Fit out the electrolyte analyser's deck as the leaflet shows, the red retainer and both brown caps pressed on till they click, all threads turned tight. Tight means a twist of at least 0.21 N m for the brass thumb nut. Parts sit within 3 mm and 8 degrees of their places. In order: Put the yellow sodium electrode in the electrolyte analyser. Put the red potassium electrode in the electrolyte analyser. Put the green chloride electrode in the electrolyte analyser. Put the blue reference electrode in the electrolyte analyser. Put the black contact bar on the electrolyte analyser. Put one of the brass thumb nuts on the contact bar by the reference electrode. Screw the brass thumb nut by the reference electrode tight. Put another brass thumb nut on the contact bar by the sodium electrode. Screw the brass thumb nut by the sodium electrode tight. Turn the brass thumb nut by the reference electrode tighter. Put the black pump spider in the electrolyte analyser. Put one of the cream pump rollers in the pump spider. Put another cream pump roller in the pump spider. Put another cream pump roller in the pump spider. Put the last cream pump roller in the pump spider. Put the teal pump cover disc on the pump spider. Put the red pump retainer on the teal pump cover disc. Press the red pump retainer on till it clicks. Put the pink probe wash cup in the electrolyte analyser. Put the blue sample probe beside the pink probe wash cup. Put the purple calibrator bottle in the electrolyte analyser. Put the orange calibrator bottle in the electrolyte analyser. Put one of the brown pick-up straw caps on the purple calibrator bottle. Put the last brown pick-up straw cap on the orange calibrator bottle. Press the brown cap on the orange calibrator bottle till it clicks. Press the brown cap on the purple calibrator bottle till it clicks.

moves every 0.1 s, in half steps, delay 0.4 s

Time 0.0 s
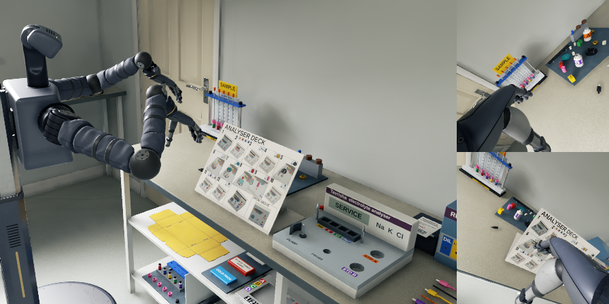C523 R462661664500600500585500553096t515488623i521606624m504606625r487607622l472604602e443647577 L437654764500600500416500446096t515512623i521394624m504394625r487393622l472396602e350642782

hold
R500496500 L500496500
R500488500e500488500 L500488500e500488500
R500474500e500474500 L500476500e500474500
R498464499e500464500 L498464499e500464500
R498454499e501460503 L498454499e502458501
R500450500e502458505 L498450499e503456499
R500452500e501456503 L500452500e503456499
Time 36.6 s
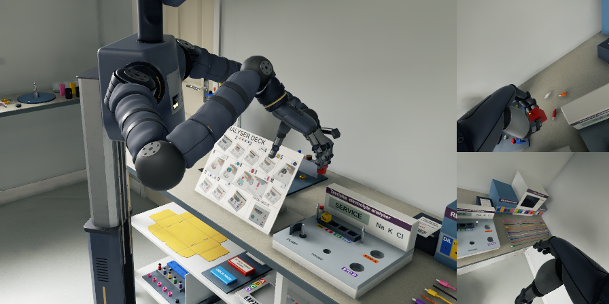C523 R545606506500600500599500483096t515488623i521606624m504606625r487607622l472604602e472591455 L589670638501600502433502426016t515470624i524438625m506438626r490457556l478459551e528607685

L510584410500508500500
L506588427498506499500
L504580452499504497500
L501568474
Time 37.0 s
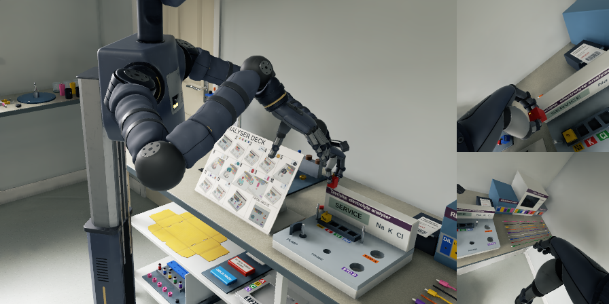C523 R545606506500600500599500483096t515488623i521606624m504606625r487607622l472604602e472591455 L594672610501600502425502434016t515470624i524438625m506438626r490457556l478459551e536609665

L500548490e492516473
L500530500
L501514503
L499506502
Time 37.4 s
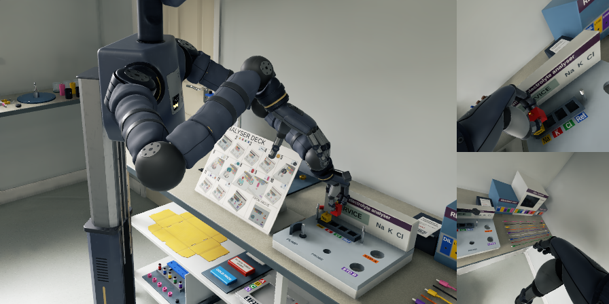C523 R545606506500600500599500483096t515488623i521606624m504606625r487607622l472604602e472591455 L596688596501600502423502437016t515470624i524438625m506438626r490457556l478459551e535618647

hold
hold
L500500500500502500500
L499502502499502502500
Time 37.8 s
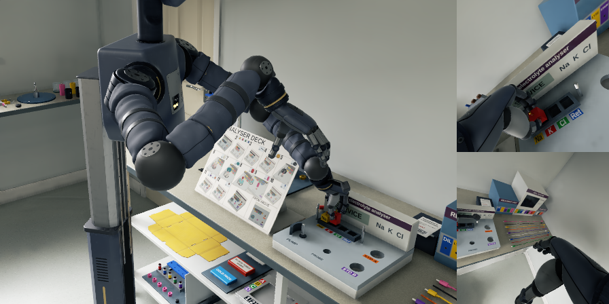C523 R545606506500600500599500483096t515488623i521606624m504606625r487607622l472604602e472591455 L596695595502600502422503437016t515470624i524438625m506438626r490457556l478459551e534621642

L497506501
L497508501
L500510500t501479493
L500510500
L500512500
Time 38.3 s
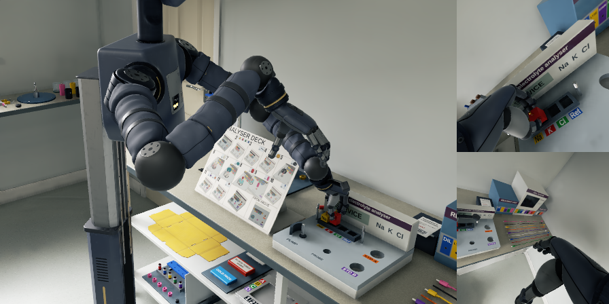C523 R545606506500600500599500483096t515488623i521606624m504606625r487607622l472604602e472591455 L595696595501600502422502438016t515470624i524438625m506438626r490457556l478459551e534621643

L500512500
L500512500
L498508499
L498506499
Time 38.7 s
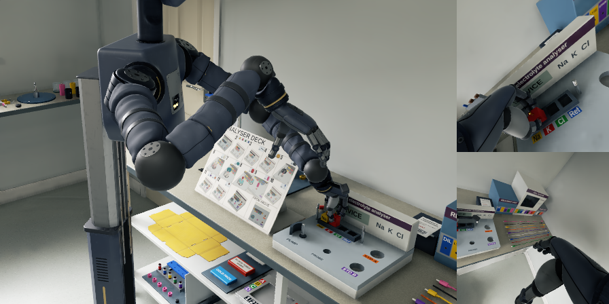C523 R545606506500600500599500483096t515488623i521606624m504606625r487607622l472604602e472591455 L595698595501600502422502438016t515470624i524438625m506438626r490457556l478459551e533622642

hold
hold
L500500500
hold
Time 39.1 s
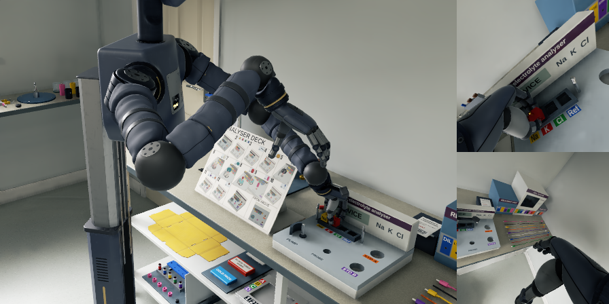C523 R545606506500600500599500483096t515488623i521606624m504606625r487607622l472604602e472591455 L595700595501600502422502438016t515470624i524438625m506438626r490457556l478459551e533623641

Lt501486496i499507498m500508497
L500498500t500497499i500502499m500502499
Lt500501500i500499500m500499500
Lt500502500i500498500m500498500
L500494500t500503500i500496500m500497500
L500482500t500505500i500495500m500493500r500501501l500500501
L499466502t500512500i500487500m500486500r500502504l500501503
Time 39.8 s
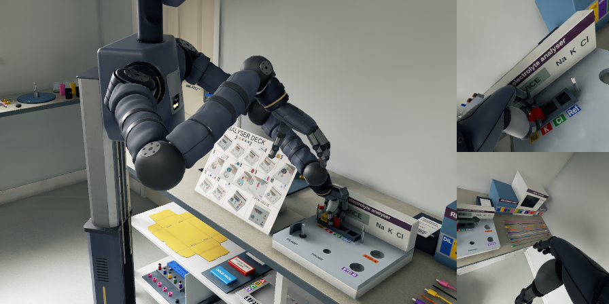C523 R545606506500600500599500483096t515488623i521606624m504606625r487607622l472604602e472591455 L595700595501600502422502438017t515470624i524438625m506438626r490457556l478459551e532623641

L499446502t500510500r500501503
L500428507i500493500r500501506l501502505e518466531
L495408525m500498499l501500503e520456552
L489404553502498501500l500500503e513456577
